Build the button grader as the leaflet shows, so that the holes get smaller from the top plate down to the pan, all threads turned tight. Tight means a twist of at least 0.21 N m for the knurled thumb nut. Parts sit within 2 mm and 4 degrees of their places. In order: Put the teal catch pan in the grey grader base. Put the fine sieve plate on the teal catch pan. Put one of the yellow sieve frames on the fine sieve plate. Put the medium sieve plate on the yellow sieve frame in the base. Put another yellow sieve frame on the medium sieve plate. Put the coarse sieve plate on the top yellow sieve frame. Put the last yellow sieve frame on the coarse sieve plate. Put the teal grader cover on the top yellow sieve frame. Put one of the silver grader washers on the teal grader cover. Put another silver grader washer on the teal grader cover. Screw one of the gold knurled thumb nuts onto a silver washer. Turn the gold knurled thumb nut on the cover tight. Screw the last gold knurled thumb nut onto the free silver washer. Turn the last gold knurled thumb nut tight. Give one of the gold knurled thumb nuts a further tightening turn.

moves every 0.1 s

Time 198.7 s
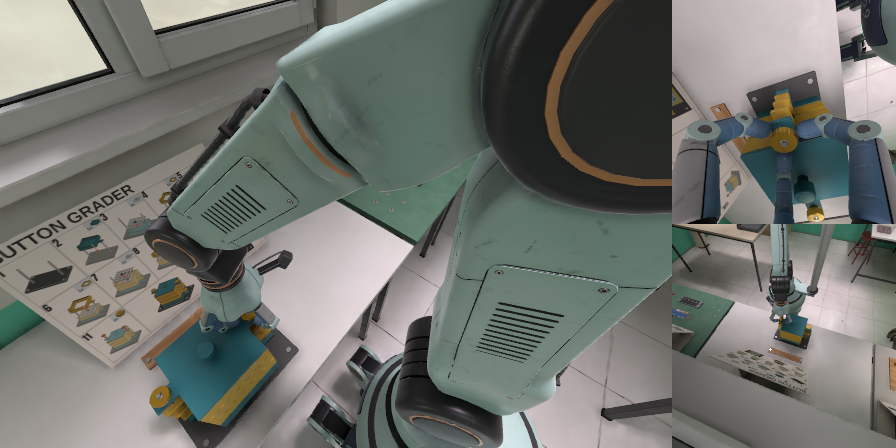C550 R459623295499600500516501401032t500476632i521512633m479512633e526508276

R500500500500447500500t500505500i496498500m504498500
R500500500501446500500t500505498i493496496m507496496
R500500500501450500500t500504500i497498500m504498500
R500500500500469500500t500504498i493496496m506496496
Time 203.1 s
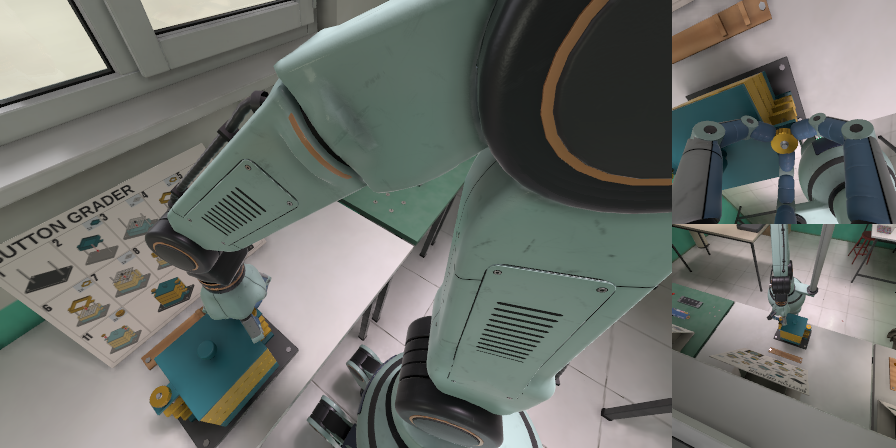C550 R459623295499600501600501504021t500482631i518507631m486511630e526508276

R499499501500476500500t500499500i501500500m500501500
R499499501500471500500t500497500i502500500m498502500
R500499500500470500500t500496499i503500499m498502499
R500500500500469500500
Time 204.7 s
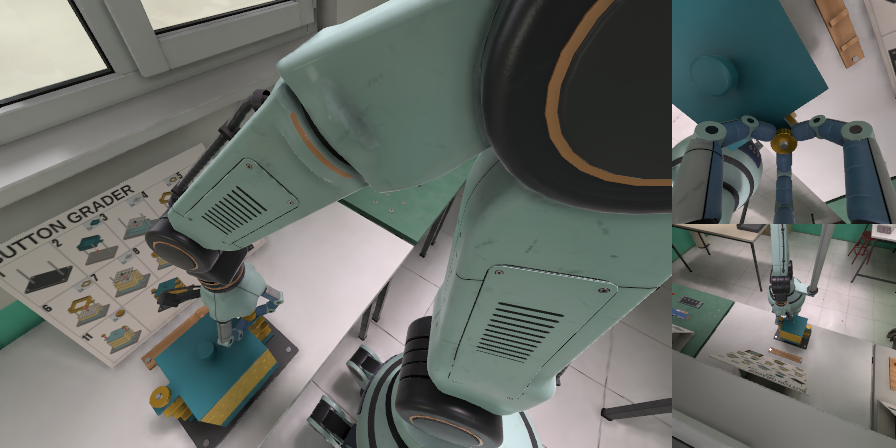C550 R459623295499600501527500596021t500482631i516508631m484510631e526508276

R500499500500524500500t500511493i484492488m516490489
R500499500500529500500t500512492i482492487m516489488
R500500500500529500500t500514491i479493485m517486486
R500500500500530500500t500515490i477493483m517483484
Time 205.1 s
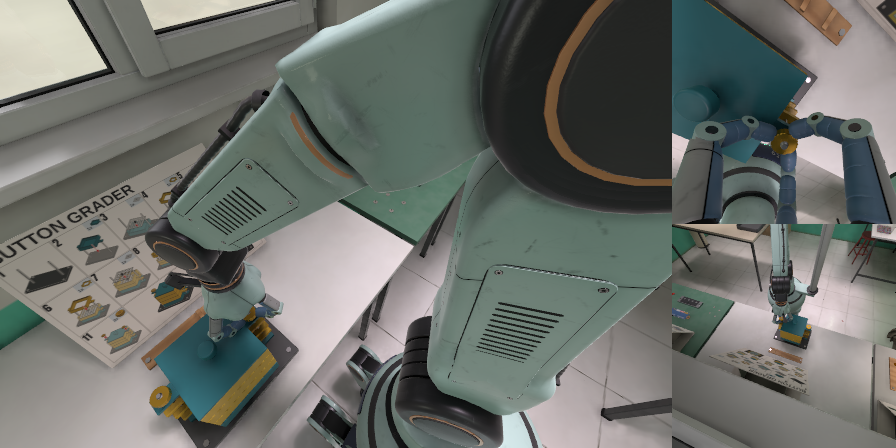C550 R459623295499600501562500578020t500482631i517504631m487514631e526508276

R500499500500528500500t500515490m517481483
R501499500500518500500i477498485m515479485
Rt500514491i478501486m512478485
Rt500513491i478502487m510477486
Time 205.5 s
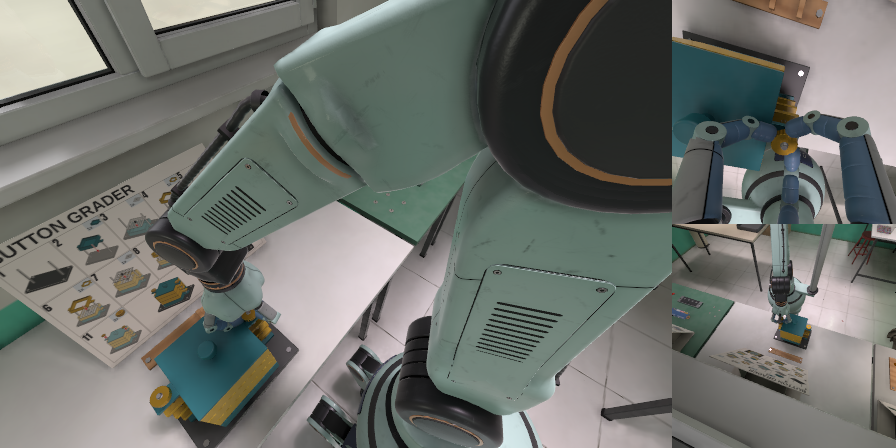C550 R459623295499600501581500559020t500483631i517501630m489517630e526508276

Rt500513492i478503488m509476487
R501499500500500500500t500510494i483500491m509482490
R501499499500498500500t500503498i494500497m504494497
R500499499500497500500t500499500i501500500m500501500
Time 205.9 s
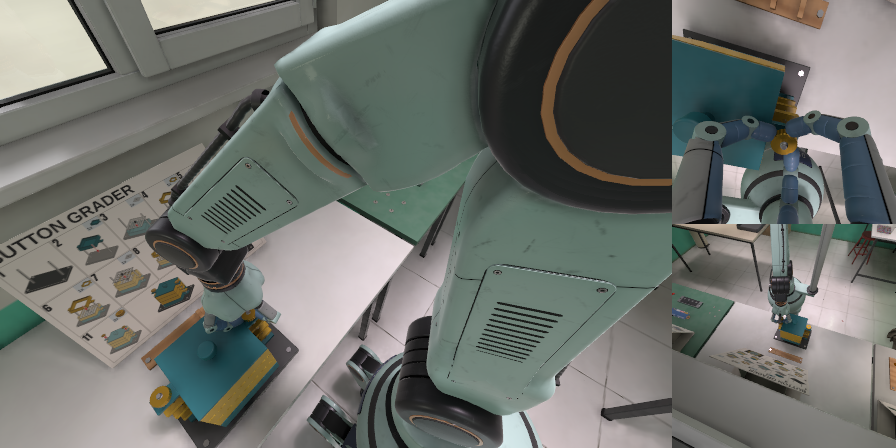C550 R459623295499600501580500561021t500482631i518501631m489516631e526508276

R500499500500496500500t500497500i502501500m498502500
R500500500500495500500t500495500i503502499m496502499
Rt500492500i506508500m491501500
Rt500494501i505512501m489497502
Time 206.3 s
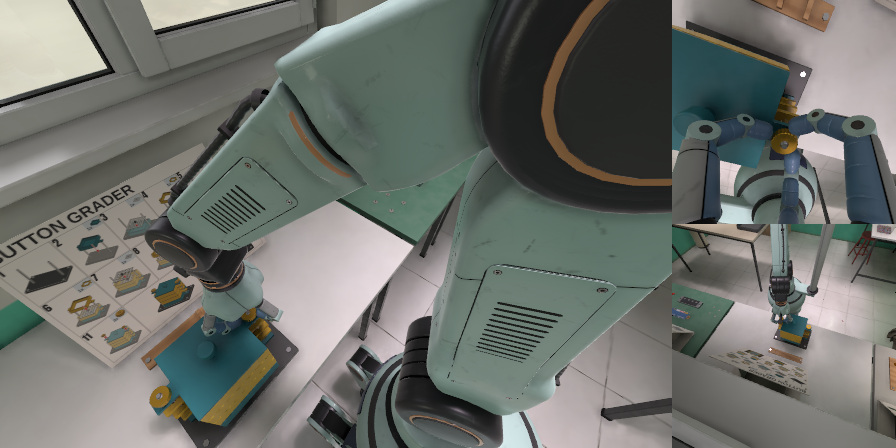C550 R459623295499600500576500565030t500476632i522503631m485519630e525508276

Ri502509502m492496502
Ri500505501m496496501
hold
R500498500
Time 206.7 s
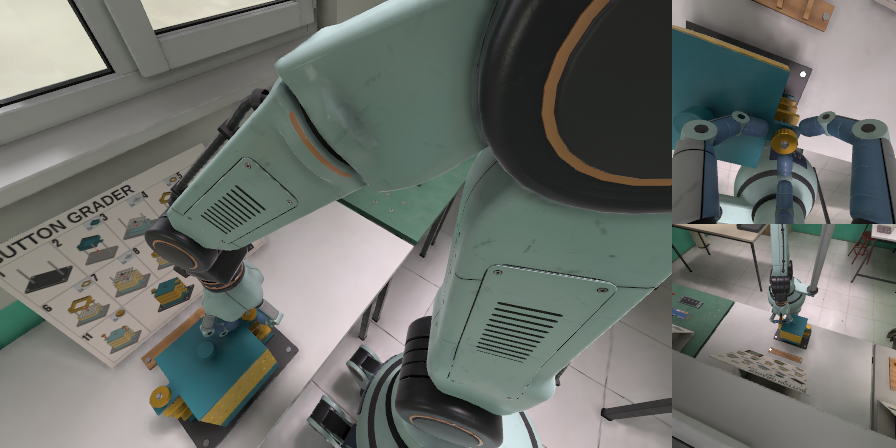C550 R459623295499600500576500565038t500473632i524513632m477514632e526508276

R500490500500497500500
R499481499500491500500i500501500
R496478494500475500500
R491479488500459500500
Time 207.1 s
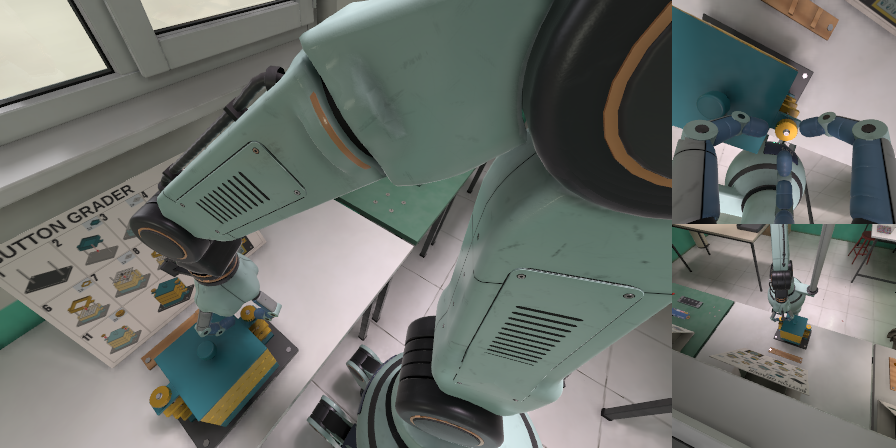C550 R458616294499600501563500578038t500473632i524513632m477514632e529508275

R485483482500452500500
R480488477500451500500
R478493474500451500500
R478496473500452500500
